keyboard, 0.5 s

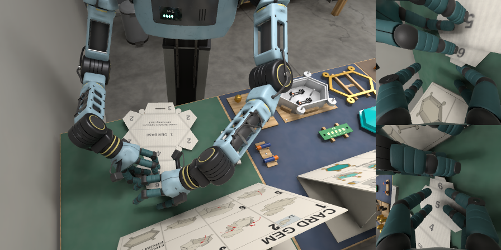R -99 626 252, 63 75 -19, -77 58 -24, 24, tips 19 -20 131, 19 20 131, -19 16 129, -19 -20 131. L -94 610 180, -75 65 -13, 65 75 4, 64, tips 18 41 131, 19 -40 131, -19 -40 131, -19 40 131. Base. Camera 654, 1 82 57, 100 -2 0

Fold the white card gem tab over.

R> f3 s6 i11 j1 middle 0 3 1
